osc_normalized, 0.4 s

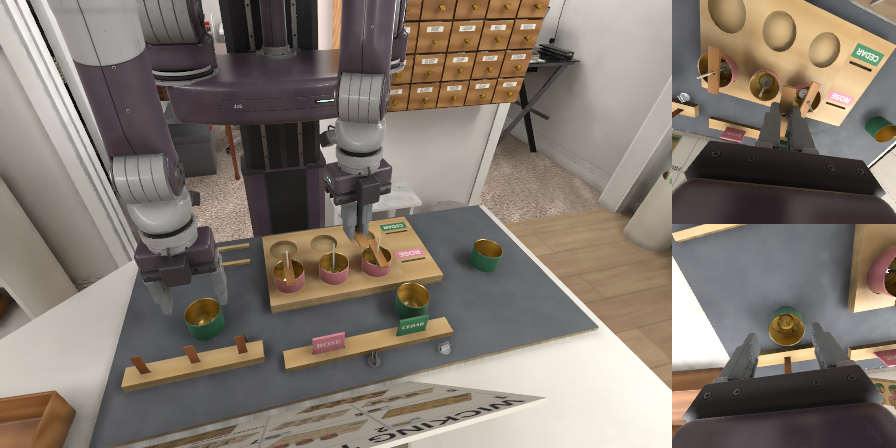R 401 -201 82, 0 0 -100, 0 100 0, 72. L 353 74 139, -1 1 -100, -14 99 2, 15. Base. Camera 796 -77 513, -76 20 -62, 24 97 1

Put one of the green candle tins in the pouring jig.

[0.000, 0.000, 0.000, 0.000, 0.000, 0.000, -0.54, 0.064, -0.122, -0.032, 0.000, 0.006, -0.173, 0.99, 0.000, 0.000, 0.000]
